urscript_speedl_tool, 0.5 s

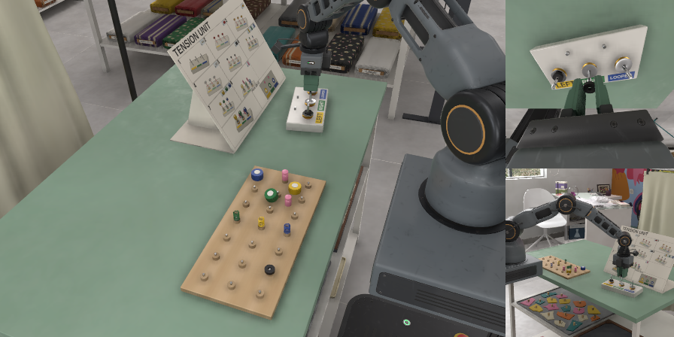R 136 608 1106, 0 100 0, 19 0 98, 19. Base. Camera 701, -3 63 77, 100 4 0

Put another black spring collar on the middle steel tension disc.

speedl(in_tool([0.001, 0.000, 0.009, 0.00, 0.00, 0.00]), a=5)
rq_move(221)
set_base([0.000, 0.000, 0.000])
